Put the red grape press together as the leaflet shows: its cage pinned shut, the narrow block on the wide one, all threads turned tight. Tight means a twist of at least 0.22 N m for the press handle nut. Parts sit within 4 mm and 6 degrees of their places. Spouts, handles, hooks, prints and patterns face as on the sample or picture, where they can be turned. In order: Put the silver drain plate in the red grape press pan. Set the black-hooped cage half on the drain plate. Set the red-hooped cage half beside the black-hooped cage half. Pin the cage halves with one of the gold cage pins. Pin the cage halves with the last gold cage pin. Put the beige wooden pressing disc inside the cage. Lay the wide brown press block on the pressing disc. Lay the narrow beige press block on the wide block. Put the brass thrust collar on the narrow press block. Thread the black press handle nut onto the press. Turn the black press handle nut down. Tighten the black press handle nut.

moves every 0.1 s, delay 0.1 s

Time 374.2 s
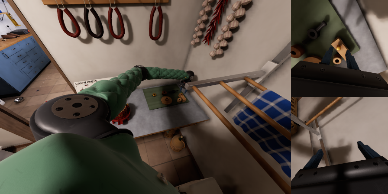C546 R655499172564574518499477597110e539491069 L603685445500600500580500440040e488597402 E546546

hold
hold
L499499500
hold
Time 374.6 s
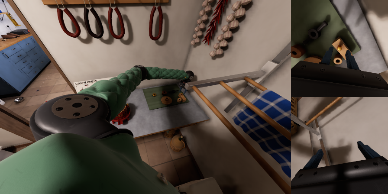C546 R655499172564574518499477597110e539492069 L602685445500600500580500440040e488597403 E546546

L499500500
L499505500
L499511500
L499513500
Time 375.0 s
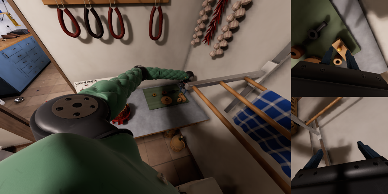C546 R655499172564574518499477597110e539491069 L603687445500600500580500440040e488597402 E546546

L499512500
L499511499
L499508499
L499503500
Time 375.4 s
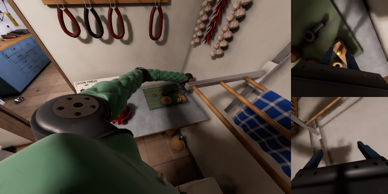C546 R655499172564574518499477597110e539492069 L602693445500600500580500440040e490600401 E546546

L499500500
hold
L499498499500500500460
hold
hold
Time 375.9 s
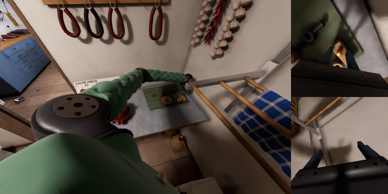C546 R655499172564574518499477597110e539492069 L603693445500600500580500440040e490601401 E546546

hold
hold
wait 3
L499488500
L499477500
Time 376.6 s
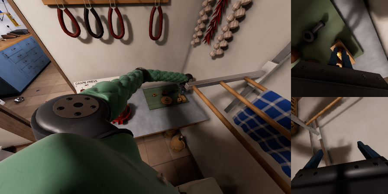C546 R655499172564574518499477597110e539492069 L603693445500600500580500440014e490600401 E546546

L498466500
L495464498500499500500
L486471496500495500500
L477484492500492500500
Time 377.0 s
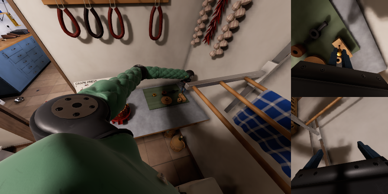C546 R655499172564574518499477597110e539492069 L602682445500600501580501441014e486595403 E546546

L464492489499488500500e467494507
L455493485499485500500e456495506
L448493483499482500500e449496505
L445494482500481500500
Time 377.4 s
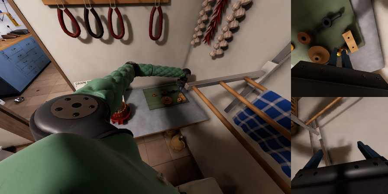C546 R655499172564574518499477597110e539492069 L589677441500600501589501455014e470592407 E546546

L444492484500481500500
L444491486499481500500
L445490488499481500500
L444490489499481500500
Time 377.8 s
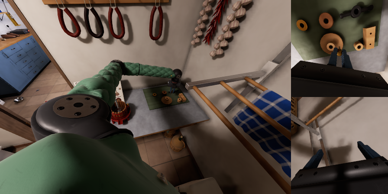C546 R655498172565574518499477597110e540491069 L567674434500600501598500481014e447589407 E546546

L442489490499481500500
L442487492500480501500
L443487493500480501500e453481490
L445486493499481500500
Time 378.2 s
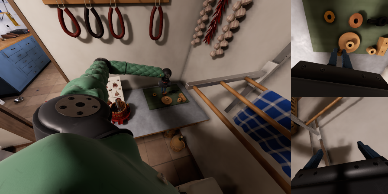C546 R655499172565574518499477597110e540491070 L543670430500600500600500509014e423584404 E546546

L444486493499481500500
L443487493500481500500
L444487493500481500500
L444486493500481500500
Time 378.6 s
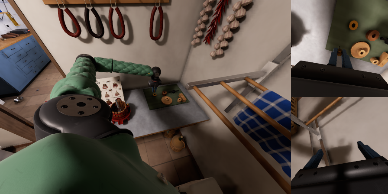C546 R656499172565574518499477597110e541491070 L520665428500600500593500536014e402575398 E546546

L445486493500481500500
L444487492499481501500
L444486493499481500500
L444486493500481500500
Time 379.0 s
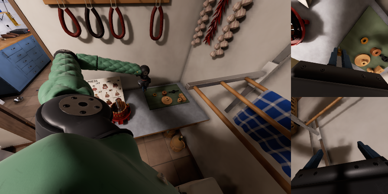C546 R656499173565574518499477597110e542491070 L496660426500600500579500561014e383564388 E546546

L445486493500481500500
L444486492500481501500
L445487490500481500500
L445489488500481500500e469472465
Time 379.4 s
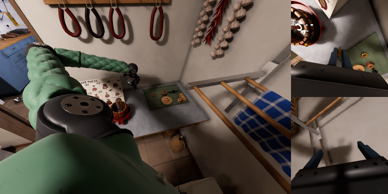C546 R656499173565574518499477597110e542491070 L473655424500600500559500580014e368552375 E546546

L449492484500481500500e472476465
L452494479500481500500e475476465
L454499472499481501500e478475466
L459502468499481500500e481476467
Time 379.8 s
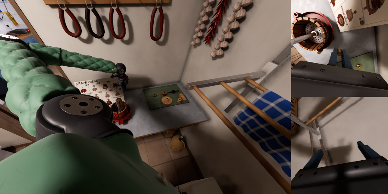C546 R656499173565574518499477597110e543491070 L449652416500600500531500595014e353537356 E546546

L462506462500480500500e483476467
L464508457500480500500e483477466
L467510454500481500500
L469511455500482500500
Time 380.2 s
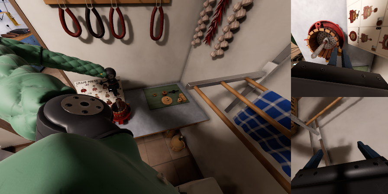C546 R656499173565574518499477597110e543490071 L434655403500600500506500600014e347530346 E546546

L473510461500484500500
L477508466499486500500e492488477
L484506476499490500500
L490503484500494500500
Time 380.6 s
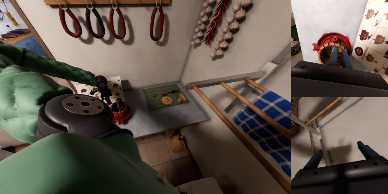C546 R656499173565574518499477597110e543491071 L423660387501600500482500598014e343522335 E546546

L495501493
L499499497500499501500
hold
hold
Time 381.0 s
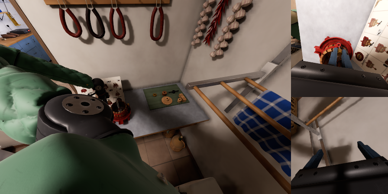C546 R656499173565574518499477597110e543490071 L420661383500600500477500597014e342521332 E546546

L501499500
hold
L502499499
L503499499
hold
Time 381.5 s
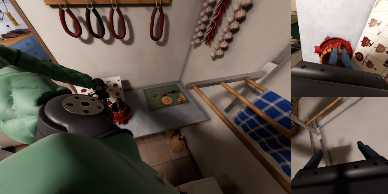C546 R656499173565574518499477597110e543490071 L420661383500600500477500597014e342521332 E546546

hold
hold
L501503499
L501508498
L501509498
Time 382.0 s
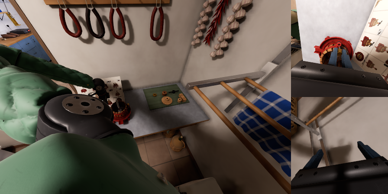C546 R656499173565574518499477597110e543491071 L420661383500600500477500597014e342522333 E546546

L501507500
L501506500
L501506499
L501506499
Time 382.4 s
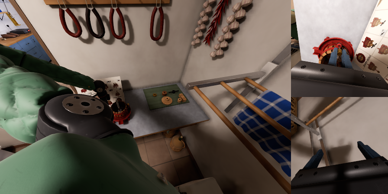C546 R656499173565574518499477597110e543490071 L420665382500600500477500597014e343523336 E546546

L501507499
L501509500
L501511500
L501511499
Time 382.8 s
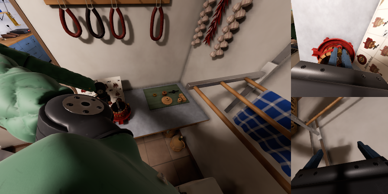C546 R656499173565574518499477597110e543491071 L420670382500600500477500597014e344526339 E546546

L501510499
L501505500
hold
hold
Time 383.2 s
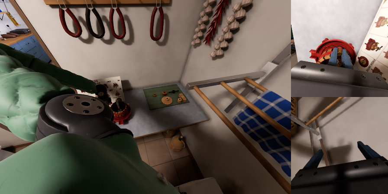C546 R656499173565574518499477597110e543490071 L420673382500600500477500597015e345527341 E546546

hold
L500499499500500500515
hold
hold
L501499500
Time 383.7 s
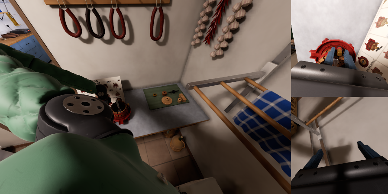C546 R656499173565574518499477597110e543491071 L420674382500600500477500597030e345527341 E546546

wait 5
L501498499
hold
hold
hold
L501488499
L502478501500501500536
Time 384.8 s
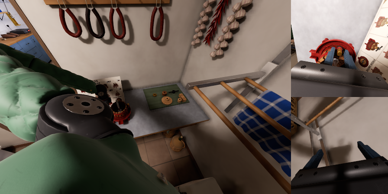C546 R656499173565574518499477597110e543491071 L420674382500600500477500597030e345527341 E546546

L503476505500504501500e496493489
L506480510500508501500
L509487517499513502500
L511493523499516503500
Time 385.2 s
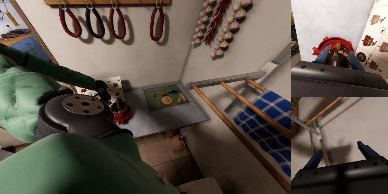C546 R656499173565574518499477597110e543490071 L422664386499600500485500599065e345524339 E546546

L513497526500518504500
L513497528501519504500
L513496528501519504500
L513496527501519504500
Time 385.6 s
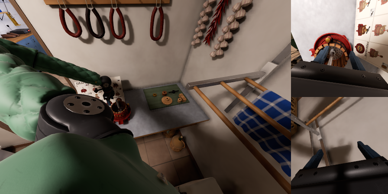C546 R656499173565574518499477597110e543490071 L427663396494600500511500599066e348528347 E546546

L514496526501519503500
L513496525501518503500e508515516
L514496524502519503500
L516497523502519503500
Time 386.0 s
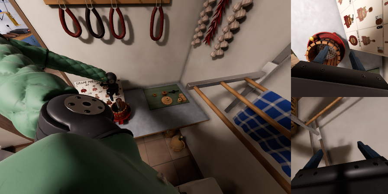C546 R656499173565574518499477597110e543491071 L431662406490599503535501594066e351532353 E546546

L518498520502519504500
L520500517503519504500
L522501514503518503500
L524501511503519502500
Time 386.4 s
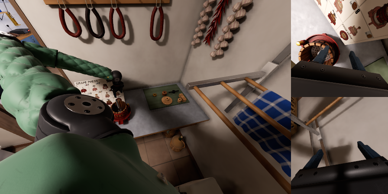C546 R656499173565574518499477597110e543490071 L439662415486599509559501580066e355538360 E546546

L526501508503519502500
L527502505503519502500
L528504503503519502500
L530504502503519502500
